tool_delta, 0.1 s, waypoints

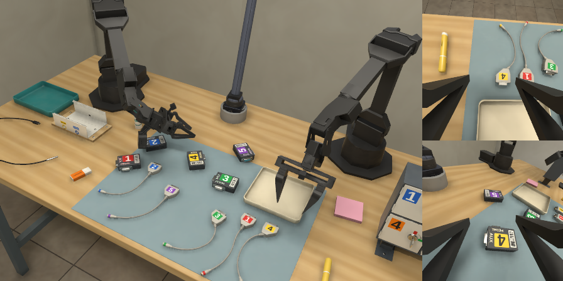R -39 731 955, 86 51 4, 21 -29 -93, 66. L 235 723 657, -30 84 -46, -86 -3 51, 66. Camera 828, 3 62 78, 100 -4 0

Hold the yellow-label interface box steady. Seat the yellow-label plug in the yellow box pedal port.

R495508505516494482500 L500528537502485501500
